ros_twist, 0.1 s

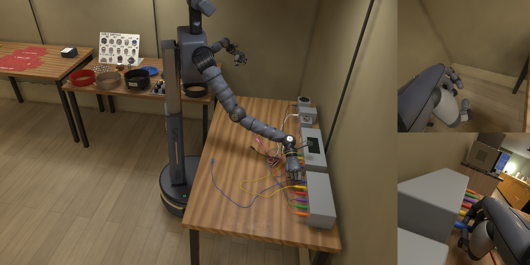R 472 -742 882, 17 -46 -87, -37 -85 37, 1, tips 15 35 106, 18 57 109, 7 46 63, -10 43 56, -22 41 51. L 438 351 1026, 14 -31 -94, -91 -42 0, 12, tips 17 -27 107, 17 -66 108, 6 -44 74, -10 -40 66, -21 -39 60. Base. Camera -179 -1757 2032, 11 79 -60, 99 -14 -1

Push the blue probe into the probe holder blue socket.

right_twist: {linear: {x: -0.041, y: 0.008, z: -0.010}, angular: {x: 0.00, y: 0.00, z: 0.00}}
right_gripper: {position: 0.000}
right_thumb: {thumb_x: 0.000, thumb_y: 0.000, thumb_z: 0.000}
right_index: {index_x: 0.000, index_y: 0.000, index_z: 0.000}
right_middle: {middle_x: 0.000, middle_y: 0.000, middle_z: 0.000}
right_ring: {ring_x: 0.000, ring_y: 0.000, ring_z: 0.000}
right_little: {little_x: 0.000, little_y: 0.000, little_z: 0.000}
left_twist: {linear: {x: 0.000, y: 0.000, z: 0.000}, angular: {x: 0.00, y: 0.00, z: 0.00}}
left_gripper: {position: 0.012}
left_thumb: {thumb_x: 0.000, thumb_y: 0.000, thumb_z: 0.000}
left_index: {index_x: 0.000, index_y: 0.000, index_z: 0.000}
left_middle: {middle_x: 0.000, middle_y: 0.000, middle_z: 0.000}
left_ring: {ring_x: 0.000, ring_y: 0.000, ring_z: 0.000}
left_little: {little_x: 0.000, little_y: 0.000, little_z: 0.000}
cmd_vel: {linear: {x: 0.001, y: 0.000}, angular: {z: 0.01}}
